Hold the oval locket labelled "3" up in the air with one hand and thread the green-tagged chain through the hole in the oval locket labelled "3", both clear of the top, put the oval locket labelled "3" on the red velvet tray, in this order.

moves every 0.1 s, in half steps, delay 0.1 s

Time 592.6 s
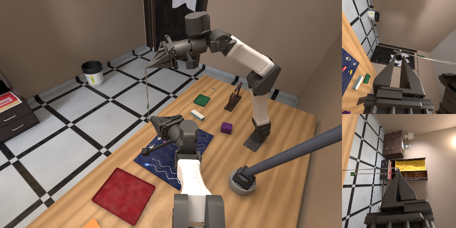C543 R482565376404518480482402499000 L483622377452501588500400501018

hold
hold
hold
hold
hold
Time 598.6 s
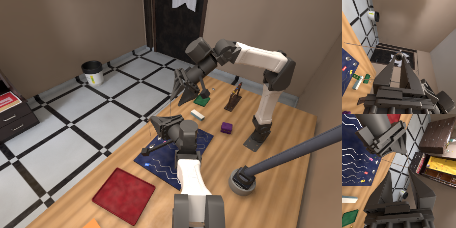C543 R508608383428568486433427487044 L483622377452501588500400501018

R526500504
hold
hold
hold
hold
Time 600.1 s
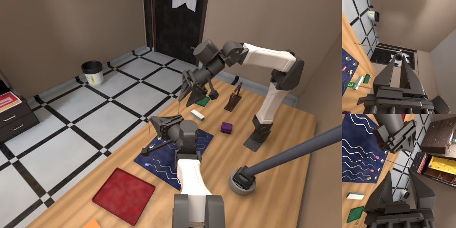C543 R512609384429569486432427487044 L483622377452501588500400501018

hold
hold
hold
hold
hold
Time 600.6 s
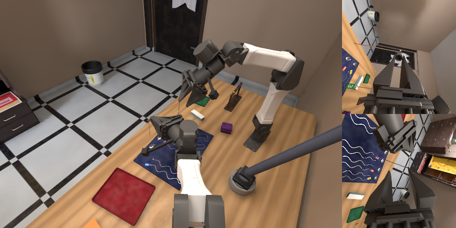C543 R512609384429569486432427487044 L483622377452501588500400501018

hold
hold
hold
hold
hold
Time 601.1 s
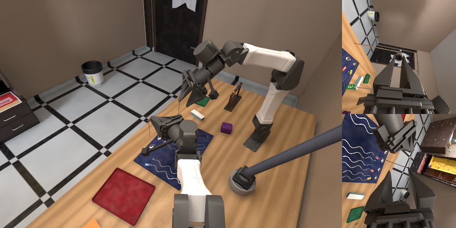C543 R512609384429569486432427487044 L483622377452501588500400501018

hold
hold
hold
hold
hold
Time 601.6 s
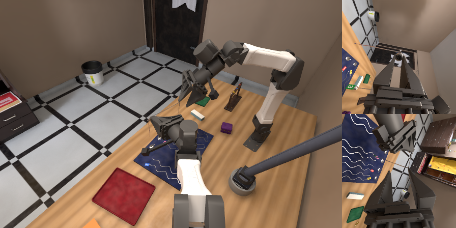C543 R512609384429569486432427487044 L483622377452501588500400501018

hold
hold
hold
hold
hold
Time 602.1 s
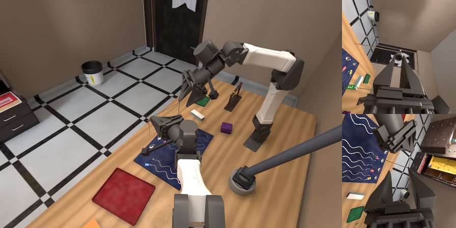C543 R512609384429569486432427487044 L483622377452501588500400501018

hold
hold
hold
hold
hold
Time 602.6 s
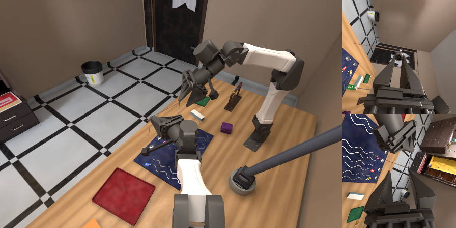C543 R512609384429569486432427487044 L483622377452501588500400501018

hold
hold
hold
hold
hold
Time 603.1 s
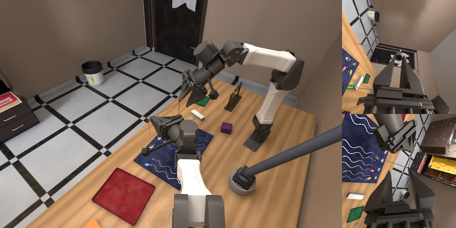C543 R512609384429569486432427487044 L483622377452501588500400501018

hold
hold
hold
hold
hold
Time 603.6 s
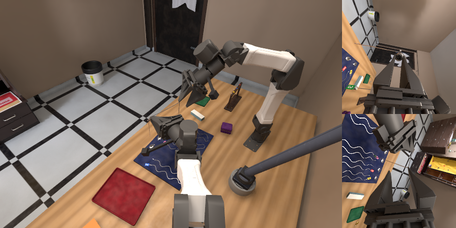C543 R512609384429569486432427487044 L483622377452501588500400501018

hold
hold
hold
hold
hold
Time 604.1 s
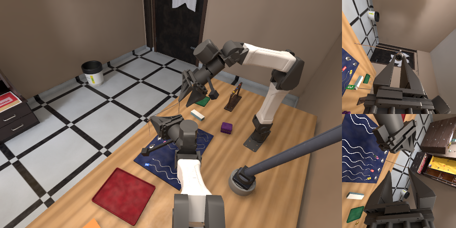C543 R512609384429569486432427487044 L483622377452501588500400501018

hold
hold
hold
hold
hold
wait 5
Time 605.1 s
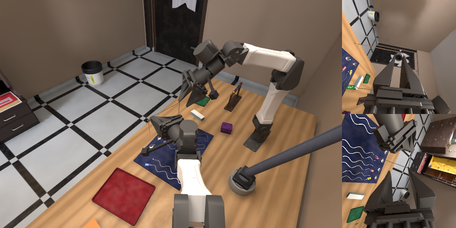C543 R512609384429569486432427487044 L483622377452501588500400501018

hold
hold
hold
hold
hold
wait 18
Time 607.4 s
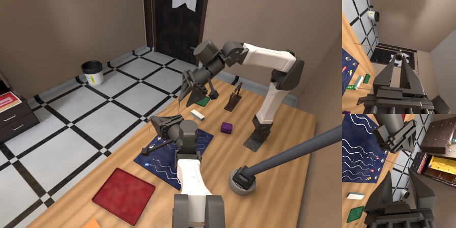C543 R512609384429569486432427487044 L483622377452501588500400501018

hold
R501494502
R498494501
R495494502497498503500
R487490506496494506500
R480488509493490508500
R471488513491488509500
R464488517487484510500
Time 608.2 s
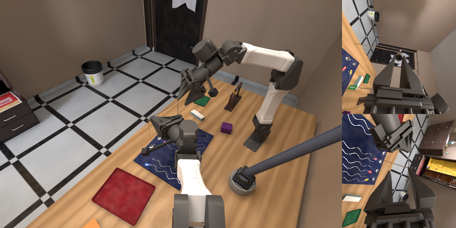C543 R509607385427566481436425487044 L483622377452501588500400501018

R454484519484480514500
R446482521483478516500
R437482516482476517500
R432484511480474518500
R429488504478474519500
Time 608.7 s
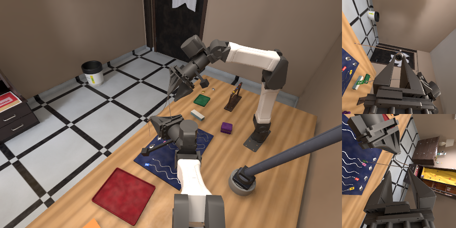C543 R498604388425554461446417487044 L483622377452501588500400501018

R430494501480474518500
R437502496482476517500
R441510492484478514500
R448518487485482511500
R452526487487484510500
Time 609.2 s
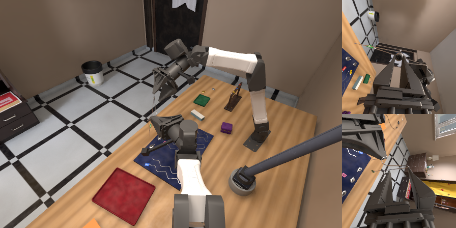C543 R485605386429539442458410491044 L483622377452501588500400501018

R462534489489488509500
R470538487493490508500
R481542487494494505500
R484550485495494502500
R488554488
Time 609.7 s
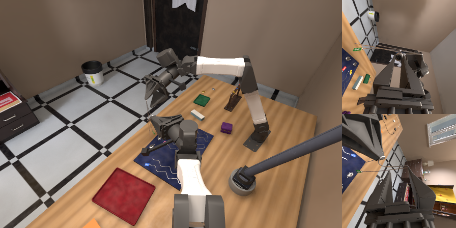C543 R479612384430531436464407494044 L483622377452501588500400501018

R490554493
R495546498
R497536499
R501530497
R501526497
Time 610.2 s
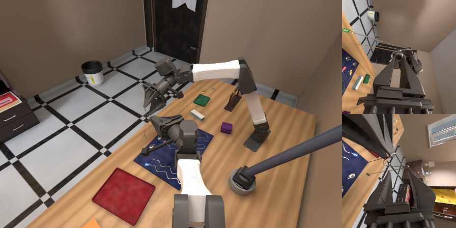C543 R478620384431531435464407494044 L483622377452501588500400501018

R501522497
R501514497
hold
hold
hold
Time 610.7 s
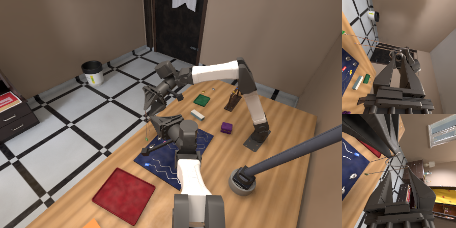C543 R478622384431531435464407494044 L483622377452501588500400501018

hold
hold
hold
hold
hold
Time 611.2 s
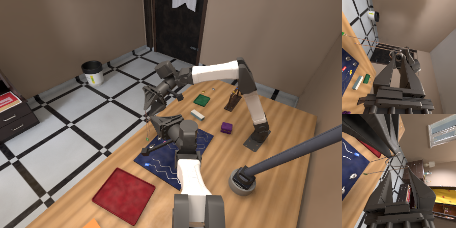C543 R478622384431531435464407494044 L483622377452501588500400501018

hold
R500500496
R498490492
R496472491
R491450484
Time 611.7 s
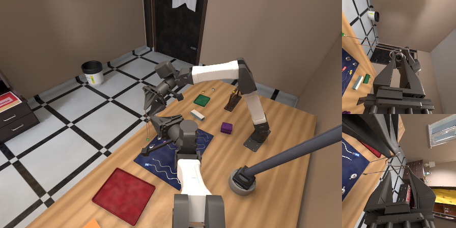C543 R478621383431531435463407494044 L483622377452500588500400501018

R486430480
R486420480
R490416483
R493418485
R497420488
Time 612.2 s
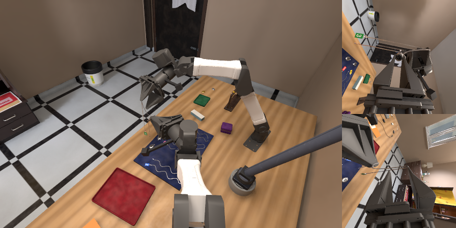C543 R476604379431531434464407494044 L483622377452500588500400501018

R498424490499500498500
R500434491499500503500
R500454491499500503500
R499480494499500503500
R498496495498500501500
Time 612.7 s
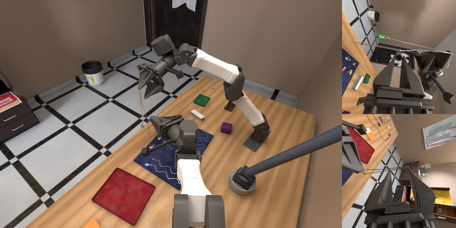C543 R476589378430527434469405494044 L483622377452500588500400501018

R497514497498500496500
R501510497501500497500
R503518497502500495500
R504530498
R504544500500500496500
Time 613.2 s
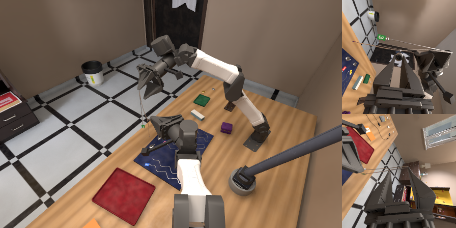C543 R475596378431531434464407494044 L483622377452500588500400501018

R505548498
R507548497
R507554501
R505560502
R506560504
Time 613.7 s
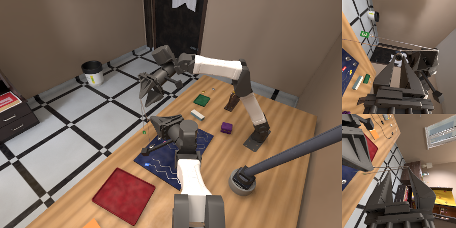C543 R476607379431531435463407494044 L483622377452500588500400500018

R507558510
R507556515
R505544515
R504532514
R506520508
